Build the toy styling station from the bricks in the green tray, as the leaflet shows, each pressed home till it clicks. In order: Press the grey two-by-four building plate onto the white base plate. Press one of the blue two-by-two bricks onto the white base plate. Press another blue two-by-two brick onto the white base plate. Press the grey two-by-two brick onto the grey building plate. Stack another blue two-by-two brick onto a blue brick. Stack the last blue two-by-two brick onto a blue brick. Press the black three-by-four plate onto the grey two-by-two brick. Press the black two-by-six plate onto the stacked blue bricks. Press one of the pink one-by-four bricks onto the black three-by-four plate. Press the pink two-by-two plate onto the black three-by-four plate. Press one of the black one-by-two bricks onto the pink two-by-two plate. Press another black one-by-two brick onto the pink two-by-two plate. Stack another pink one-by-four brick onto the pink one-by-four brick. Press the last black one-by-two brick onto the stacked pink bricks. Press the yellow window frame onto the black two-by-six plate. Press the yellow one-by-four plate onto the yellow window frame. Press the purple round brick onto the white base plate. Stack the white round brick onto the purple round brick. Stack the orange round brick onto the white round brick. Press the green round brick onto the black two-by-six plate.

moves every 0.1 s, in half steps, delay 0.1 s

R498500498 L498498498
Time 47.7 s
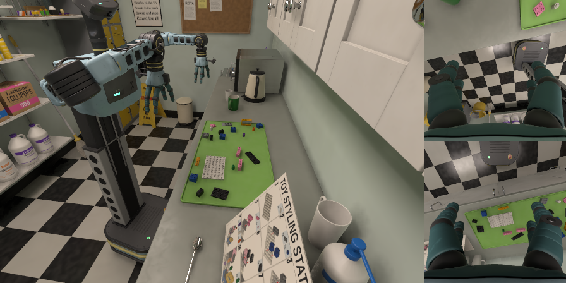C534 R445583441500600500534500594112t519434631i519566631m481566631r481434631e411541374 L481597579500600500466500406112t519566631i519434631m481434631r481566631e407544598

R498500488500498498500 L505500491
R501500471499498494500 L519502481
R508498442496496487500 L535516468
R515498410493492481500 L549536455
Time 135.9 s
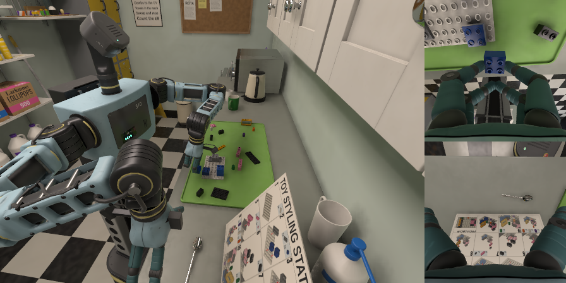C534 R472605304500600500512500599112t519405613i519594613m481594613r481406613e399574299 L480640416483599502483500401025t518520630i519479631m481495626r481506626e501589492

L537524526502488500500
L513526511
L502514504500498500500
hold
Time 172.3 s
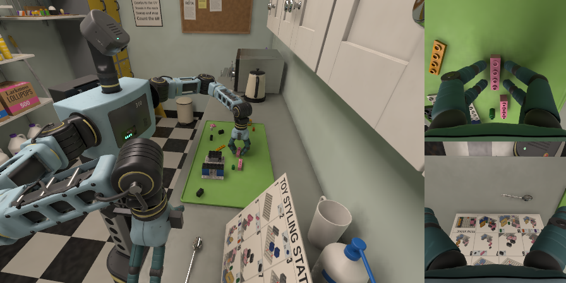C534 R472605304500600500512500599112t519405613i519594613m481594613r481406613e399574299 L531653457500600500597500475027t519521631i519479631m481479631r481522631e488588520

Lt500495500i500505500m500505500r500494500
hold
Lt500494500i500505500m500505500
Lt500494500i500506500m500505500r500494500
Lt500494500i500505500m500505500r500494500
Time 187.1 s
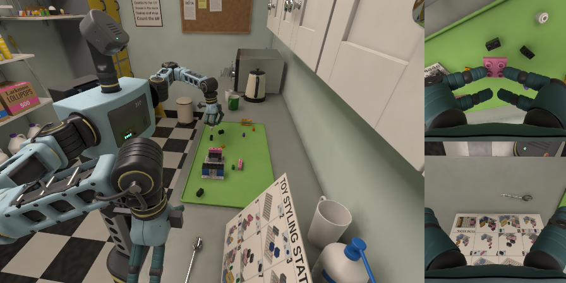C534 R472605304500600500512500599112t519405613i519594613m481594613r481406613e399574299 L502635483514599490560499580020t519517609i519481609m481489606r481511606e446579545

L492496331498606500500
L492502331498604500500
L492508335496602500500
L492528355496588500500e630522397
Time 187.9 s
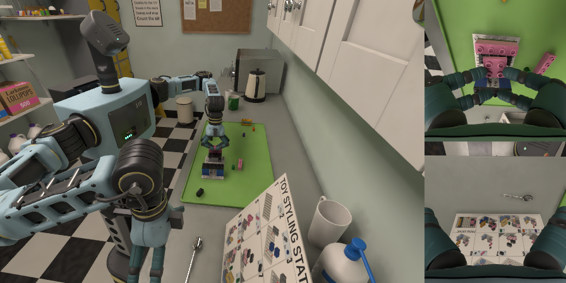C534 R472605304500600500512500599112t519405613i519594613m481594613r481406613e399574299 L501641437498599484600501494020t519517609i519482609m481489606r481511606e486585522

hold
Lt500496498i500507496r500501501
Lt500497498i500505497m500498501r500503501
Lt500498499m500497502r500503502
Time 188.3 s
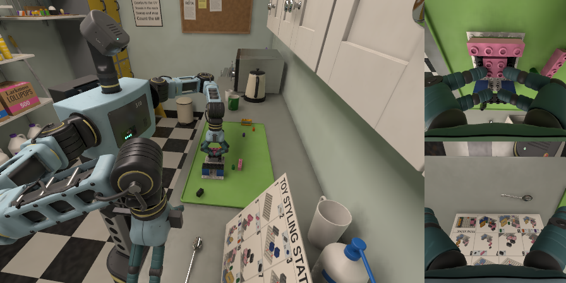C534 R472605304500600500512500599112t519405613i519594613m481594613r481406613e399574299 L500646436498598483600501491020t519517609i519481609m481489606r481511606e487587521

hold
L498502504502502498500m500498501
L498506506510502499500
L500510506512502501500
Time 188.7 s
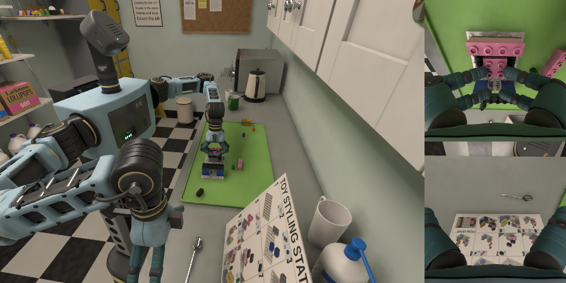C534 R472605304500600500512500599112t519405613i519594613m481594613r481406613e399574299 L500646436498599483600500491020t519518609i519482609m481487608r481514607e487587521

L500510504
L500508504504500500500
L498506502
L498506502
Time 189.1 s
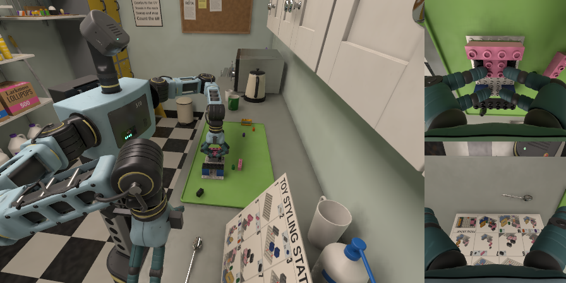C534 R472605304500600500512500599112t519405613i519594613m481594613r481406613e399574299 L501648437498599488600501490020t519518609i519482609m481486608r481514608e489587519

L498510504
L498514504t500497498m500501499
L498520504t500496498i500505498r500499499
L498520504i500506498m500502499r500498499
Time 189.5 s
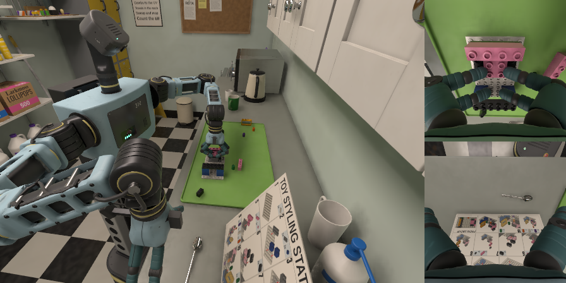C534 R472605304500600500512500599112t519405613i519594613m481594613r481406613e399574299 L501649437499599489600500490020t519518608i519482608m481486607r481514608e489587518

L498520504t500495499m500502499r500498498
Li500507498m500503498r500497498
Lt500494499
hold
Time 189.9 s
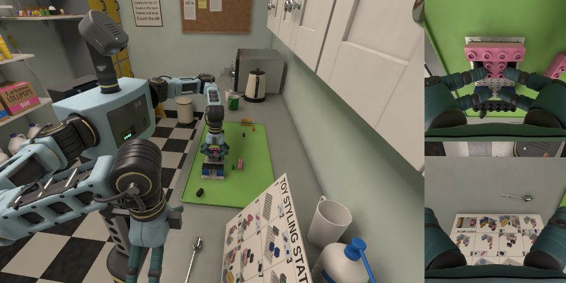C534 R472605304500600500512500599112t519405613i519594613m481594613r481406613e399574299 L501649437499599489600500490020t519518607i519482607m481489606r481511606e489588518

Li500508498
L498516504
L498508504
L498500506496500500500
L498496504
L498494504
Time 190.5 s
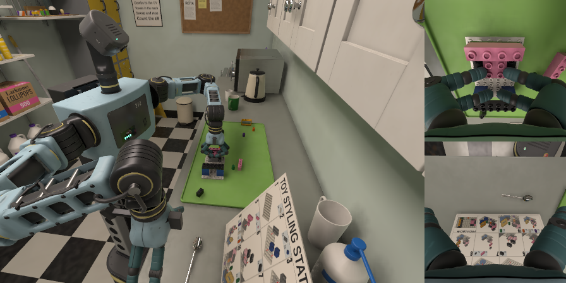C534 R472605304500600500512500599112t519405613i519594613m481594613r481406613e399574299 L501649437499599489599500490020t519518609i519481608m481490605r481510605e489587519

hold
L498498502t500495497
Lt500496498i500507497m500498502r500502502
L498504502t500498498i500505497m500496502r500504502
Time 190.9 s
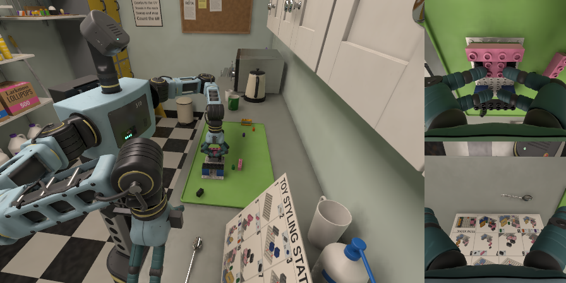C534 R472605304500600500512500599112t519405613i519594613m481594613r481406613e399574299 L500648437499599488600500490020t519517609i519481609m481489605r481510605e488587519

L498508502
L498510504
L498514502t500497499m500499501r500501501
L498518502i500505498m500501500r500499500
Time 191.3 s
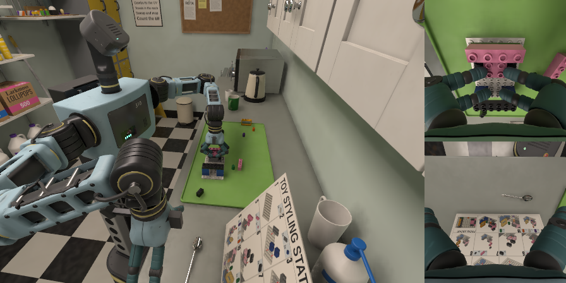C534 R472605304500600500512500599112t519405613i519594613m481594613r481406613e399574299 L500649437499599488600500490020t519518608i519482608m481486607r481514607e488588519

Lt500496499i500506498
Lm500502499r500498499
Lt500495498i500507497m500503498r500498498
Li500508497r500497498
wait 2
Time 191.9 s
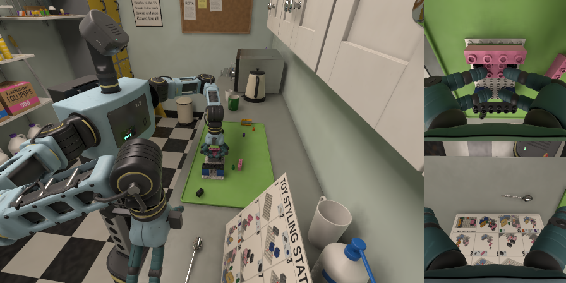C534 R472605304500600500512500599112t519405613i519594613m481594613r481406613e399574299 L500650437499599489600499490020t519518608i519482608m481489606r481511606e488588519

L498504504t500497499i500504499r500501500
L498498504t500499500i500499500m500499500
L498496504t500502500i500498500m500497501r500503501
Lt500505500i500496500m500495501r500505501
L498494502t500508502i500493502m500488502r500511502
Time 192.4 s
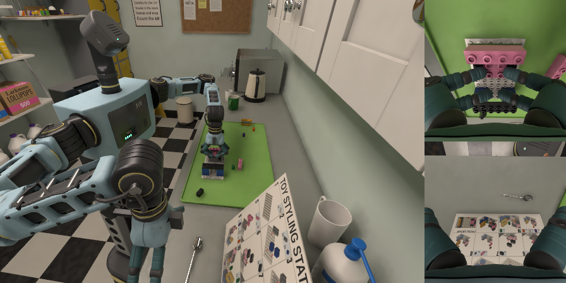C534 R472605304500600500512500599112t519405613i519594613m481594613r481406613e399574299 L500649437499599488600500490022t519518608i519481608m481488606r481512606e488588519

L498490502i500495502m500489503r500511503
L498470502m500490503r500509503
L499452510500504500500r500506502
L503446548498520500500i500499500
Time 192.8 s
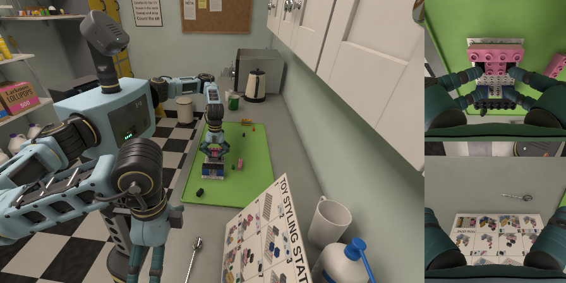C534 R472605304500600500512500599112t519405613i519594613m481594613r481406613e399574299 L500647438499599488600500490034t519526610i519475610m481477609r481523609e488587519

L506456595498538500500i500499500r500502501
L510474639496556502500
L511488661496566502500
L512498671498570502500
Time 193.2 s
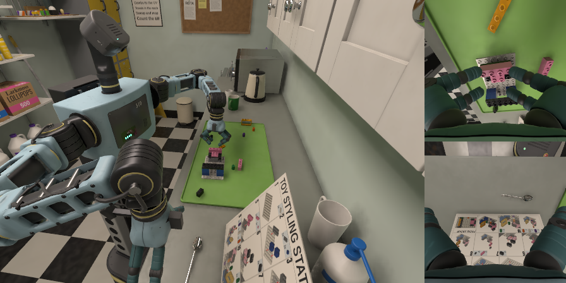C534 R472605304500600500512500599112t519405613i519594613m481594613r481406613e399574299 L502640457495599486593499463035t519526610i519475610m481475609r481525610e473583534

L512500673498572502500
L512502671500572502500
L512506669500572504500e414488531
L511518657500566504500e433494520
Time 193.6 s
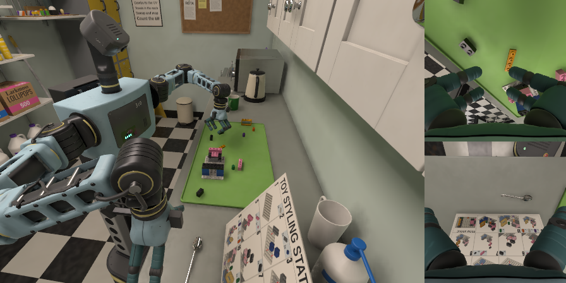C534 R472605304500600500512500599112t519405613i519594613m481594613r481406613e399574299 L504640485489599488570499429035t519526610i519475610m481475609r481525610e453579543

L508530639500558502500
L504540600500542502500
L502542564502526500500
L500532530
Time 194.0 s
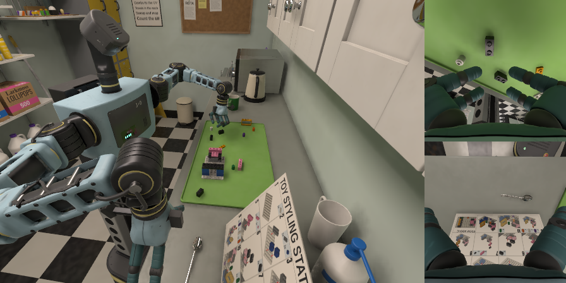C534 R472605304500600500512500599112t519405613i519594613m481594613r481406613e399574299 L505645503485598490549499413035t519526610i519475610m481475609r481525610e447579544

L499516512
hold
hold
hold
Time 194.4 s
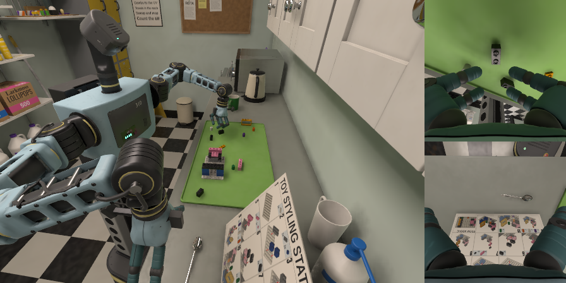C534 R472605304500600500512500599112t519405613i519594613m481594613r481406613e399574299 L506648506485598491546500411035t519526610i519475610m481475609r481525610e447579544

hold
L500508500500496500500t500496499i500504499m500504500r500496499
L500516498500494500500
L500530498
L500538498500496500500i500501499m500502499r500498499
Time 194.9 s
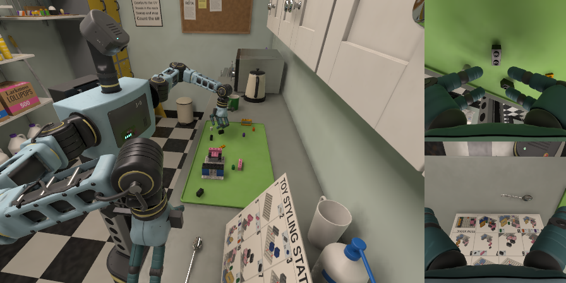C534 R472605304500600500512500599112t519405613i519594613m481594613r481406613e399574299 L506649506485598491548500413029t519523609i519477609m481478609r481523609e448579544

L500538498t500497498i500503498m500504498r500495498
L498532500t500499500i500501500m500501500r500499500
L498520500
Lm500499501
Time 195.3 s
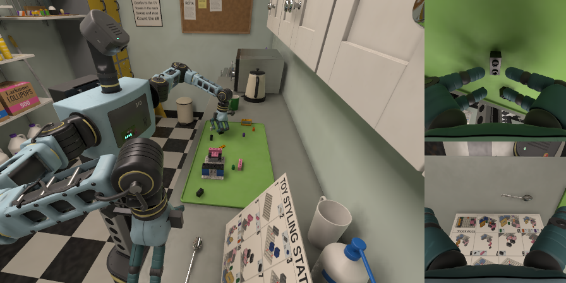C534 R472605304500600500512500599112t519405613i519594613m481594613r481406613e399574299 L506655505484598491550500413025t519520608i519479608m481480608r481520608e449579544

hold
Lm500499500
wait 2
Lt500495500i500505500m500505500r500495500
hold
Lt500495500m500505500r500495500
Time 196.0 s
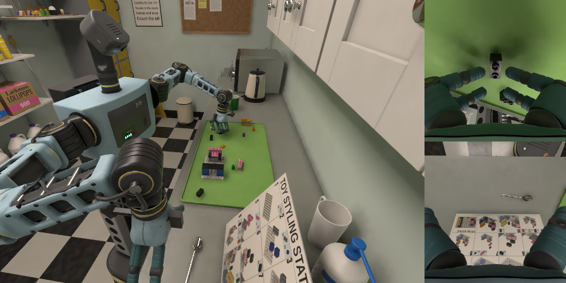C534 R472605304500600500512500599112t519405613i519594613m481594613r481406613e399574299 L506656505485598491550500413025t519520609i519480609m481479609r481520609e450579544

Lt500495500i500505500m500505500r500495500
Lt500495500i500505500m500505500r500495500
Lt500495500m500505500r500495500
Lt500500499m500505500r500495500
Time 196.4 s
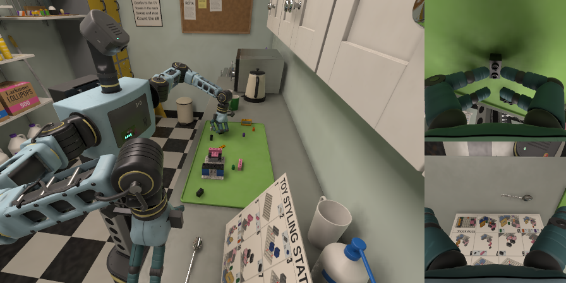C534 R472605304500600500512500599112t519405613i519594613m481594613r481406613e399574299 L506656505485598491550500413011t519513609i519486609m481487609r481513609e450579544

Lt500501499i500499500m500505500r500495500
Lm500505500r500495500
Lm500505500r500495500
Li500501500m500501500r500499500
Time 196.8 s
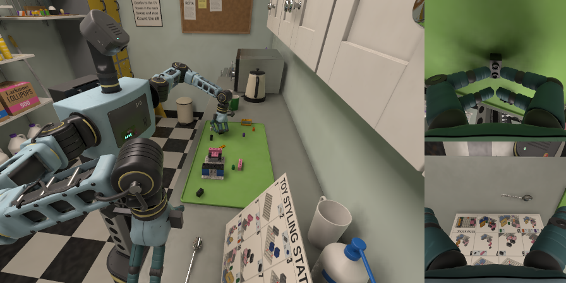C534 R472605304500600500512500599112t519405613i519594613m481594613r481406613e399574299 L506656505485598491550500413012t519514609i519486609m481492609r481508609e450579544

Lt500498499i500505498m500502498r500498498
Lt500497499i500505497m500502497r500498497
Lm500503497r500497497
Li500503498
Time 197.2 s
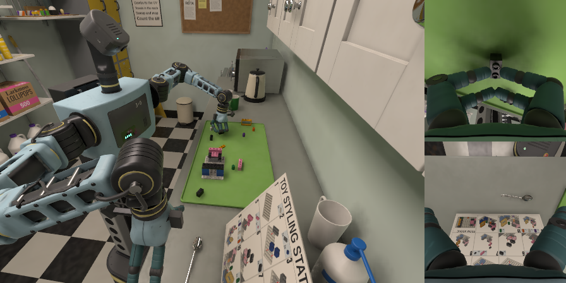C534 R472605304500600500512500599112t519405613i519594613m481594613r481406613e399574299 L506656505485598491550500413009t519513608i519488608m481493608r481506608e450579544

Lt500498499
Li500502500
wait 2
Lm500503499
Lr500497499
L498500500
L498490500
L498474498
L499446486500494500500t500498500i500502500m500503498r500497498
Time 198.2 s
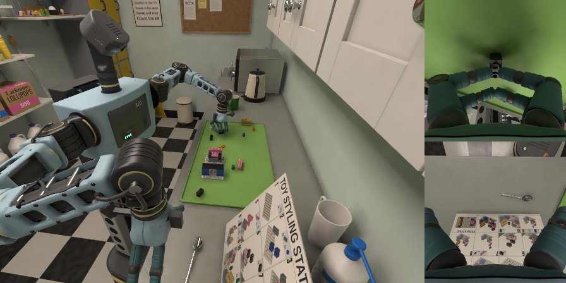C534 R472605304500600500512500599112t519405613i519594613m481594613r481406613e399574299 L506656505485598491550500413006t519511608i519489608m481494608r481506608e449579544

L498418466500486500500t500498499i500503499m500504497r500496497
L498406434500474500500t500497499i500504499m500505497r500495497
L498408396500460500500t500497498i500505497m500506496
L498422364500448502500t500496498i500506497r500494496
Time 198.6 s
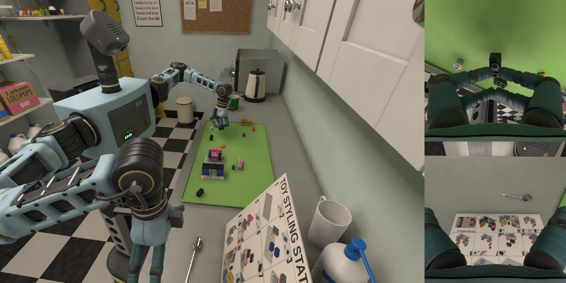C534 R472605304500600500512500599112t519405613i519594613m481594613r481406613e399574299 L506645501486599490555500417006t519511608i519489609m481494608r481506608e448578544

L499440346500438502500i500507495m500507495r500493495
L498460336500434502500t500496497i500508495
L496474331498432500500t500495497i500509494m500508495r500492495
Re500502500 L496486327498432500500e618514433
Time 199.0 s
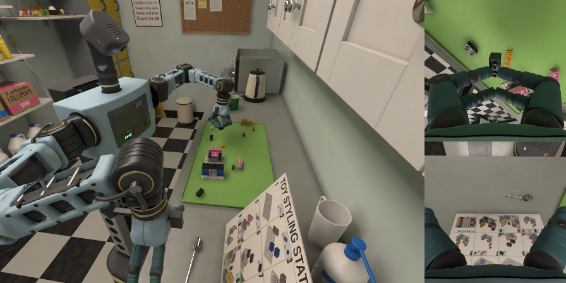C534 R472605304500600500512500599112t519405613i519594613m481594613r481406613e399574299 L507633473490599487582501443006t519510608i519489609m481494608r481505608e465581538

L496494327498432500500e623510417
L495512339498436500500
L496536366498446500500
L496554404496462500500
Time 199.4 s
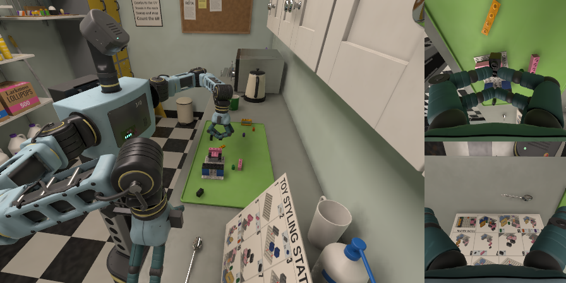C534 R472605304500600500512500599112t519405613i519594613m481594613r481406613e399574299 L507633445496599485598501478006t519510608i519489610m481494609r481505609e484583524

L495560448496478500500
L497548480
hold
L498512500
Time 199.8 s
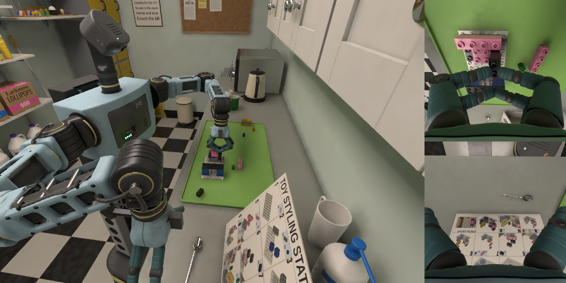C534 R472605304500600500512500599112t519405613i519594613m481594613r481406613e399574299 L506641436497599483600501491006t519510608i519489610m481494609r481505609e488585519

Lt500497499i500507495m500505496r500495496
Lt500499500i500505497m500503498r500497498
hold
hold
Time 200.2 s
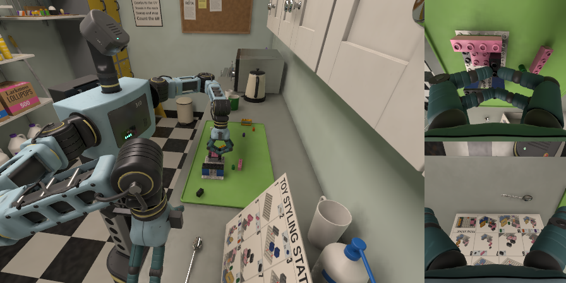C534 R472605304500600500512500599112t519405613i519594613m481594613r481406613e399574299 L506643436498598483600501491006t519511609i519489609m481494609r481506609e488586519

L500504504504500500500
L502508504506498502500
L502510504
L500510502504500502500
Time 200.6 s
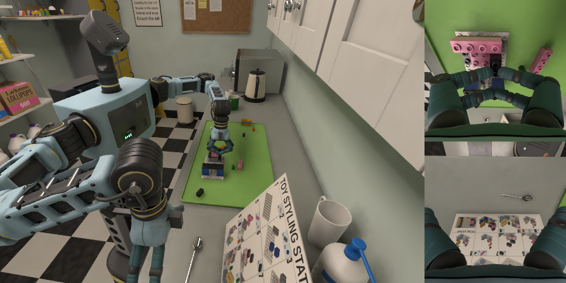C534 R472605304500600500512500599112t519405613i519594613m481594613r481406613e399574299 L507644436497599485600501492006t519511609i519489609m481494609r481506609e489586518

L498508502
L496506500
L496506502t500497498i500504497m500504497r500496497
L496508502i500504496m500505496r500495496
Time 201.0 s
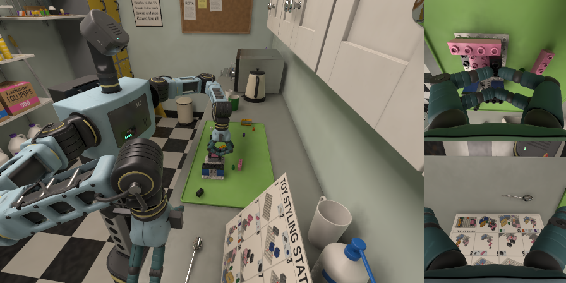C534 R472605304500600500512500599112t519405613i519594613m481594613r481406613e399574299 L507645436497599486600502491006t519511609i519490609m481494609r481506609e489587518

L496510504t500496497i500505496m500506496r500494496
L496510504t500495497i500506496m500507495r500493495
L496510504i500507496
Li500508496m500508494r500492494
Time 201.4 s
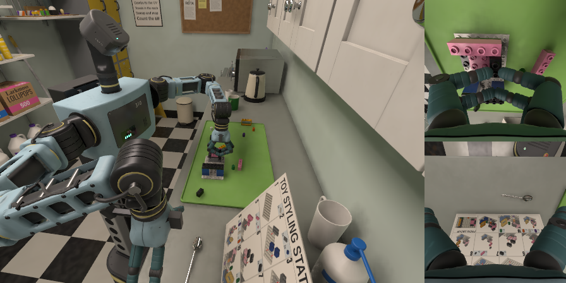C534 R472605304500600500512500599112t519405613i519594613m481594613r481406613e399574299 L507645436497599486600502491006t519511608i519489608m481494609r481505609e489587518

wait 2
L496502504498500500500
L496494504498502498500
hold
L498496502
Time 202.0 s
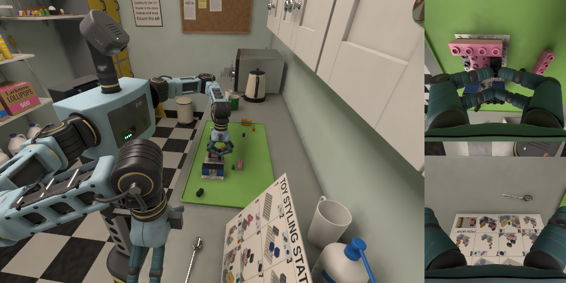C534 R472605304500600500512500599112t519405613i519594613m481594613r481406613e399574299 L506645436498599486600501490006t519511608i519489609m481494609r481505609e489587518

L498500502500500498500
L498504500
L498506502
L496506502
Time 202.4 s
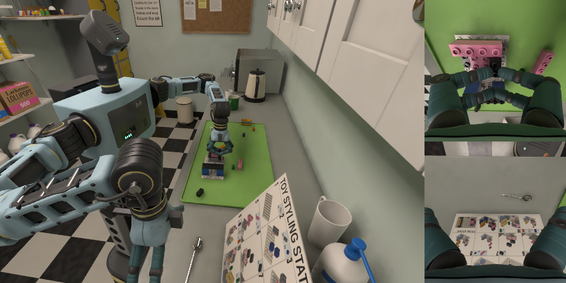C534 R472605304500600500512500599112t519405613i519594613m481594613r481406613e399574299 L506645436498599486600500490006t519511608i519489609m481494609r481505609e489587518

L496508502
L498508502
hold
hold
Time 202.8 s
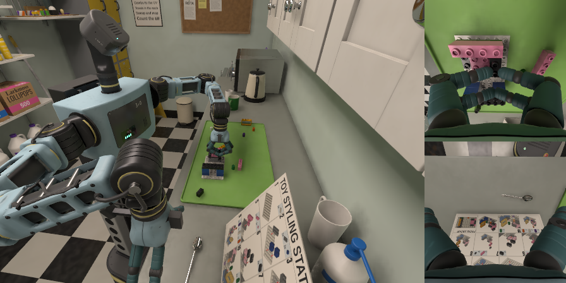C534 R472605304500600500512500599112t519405613i519594613m481594613r481406613e399574299 L506646436499599487600500490006t519511608i519489609m481494609r481505609e489587518

hold
L498504502
L498506502
L498508502
L498510502
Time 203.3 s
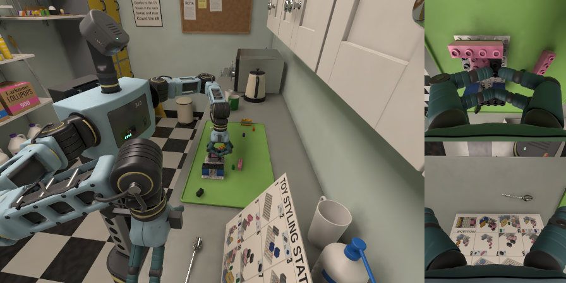C534 R472605304500600500512500599112t519405613i519594613m481594613r481406613e399574299 L506646436499599487600500490006t519511608i519489609m481494609r481505609e489587518

hold
hold
L498502504t500495498i500506497m500506496r500494496
L498498504t500498500i500502499m500502499r500498499
L498496504t500501500i500499500m500499500r500501500
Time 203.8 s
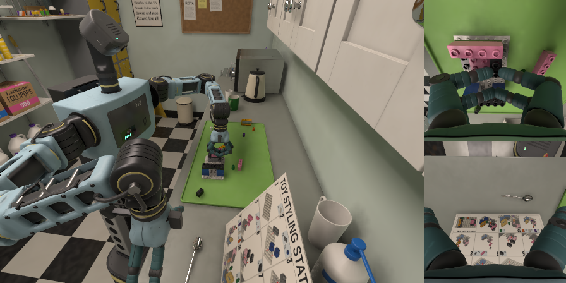C534 R472605304500600500512500599112t519405613i519594613m481594613r481406613e399574299 L506646436499599487600500490006t519512608i519490608m481494609r481505609e489587518

Lt500504500i500497500m500497500r500503500
L496494502t500506500i500494500m500495500r500505500
L496492502t500509500i500490500m500487499r500514499
L496478508t500506500m500488500r500513500
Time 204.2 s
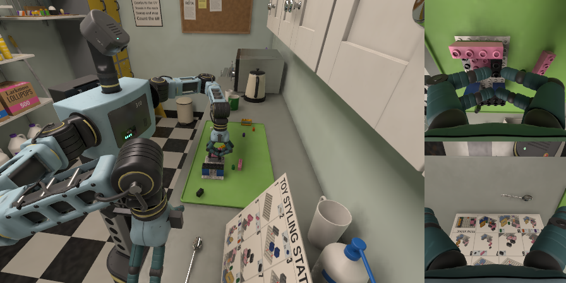C534 R472605304500600500512500599112t519405613i519594613m481594613r481406613e399574299 L506646437498599486600500490016t519517609i519485609m481489609r481511609e489587519

L495466524i500494500m500490500
L488464559498498500500
L480474597
L472488631
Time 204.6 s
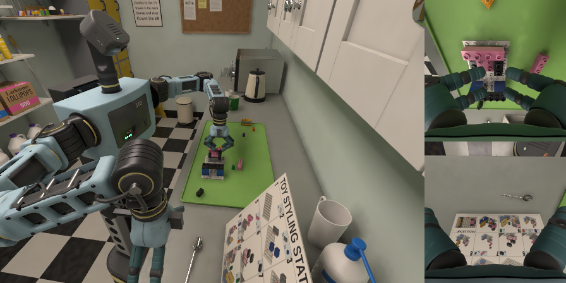C534 R472605304500600500512500599112t519405613i519594613m481594613r481406613e399574299 L505640444499599485600500491026t519521609i519479609m481479609r481521609e482584526

L467496648498498502500
L467502654498498502500
L467508652498498502500e340472571
L470518638498498500500e351478547
